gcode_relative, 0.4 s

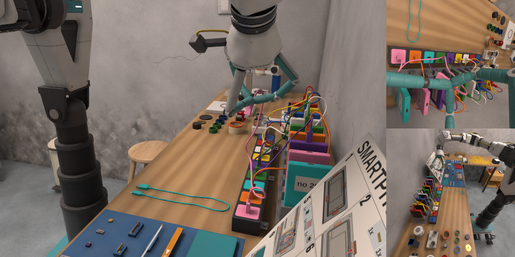R 586 -214 243, 0 61 -80, 40 73 55, 0, tips 0 -4 164, 6 2 168, -8 3 167. Base. Camera 611 -766 409, -23 90 -36, 97 25 -1

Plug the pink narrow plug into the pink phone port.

G91 G1 X71.2 Y7.6 Z-15.4 A7.4 B-7.2 C9.1 S0.0
